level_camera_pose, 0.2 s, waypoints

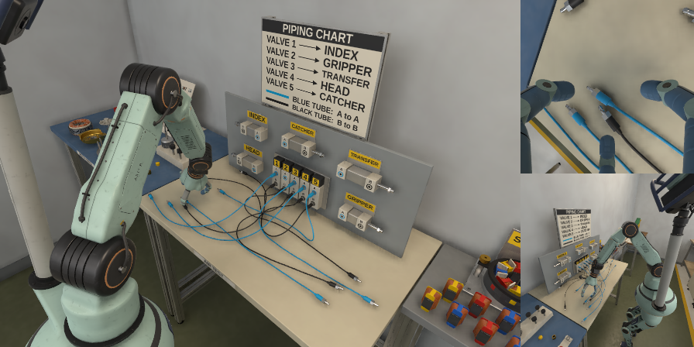R -262 742 1003, -30 86 42, 59 51 -63, 75, tips 0 -45 145, 40 23 146, -40 23 146. Base. Camera 799, 0 55 84, 100 0 0
R434685501470586542559551437075t500500500i500500500m500500500 B500500500

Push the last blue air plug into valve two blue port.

R435686502477588542558547434079t500497501i501501501m498501501
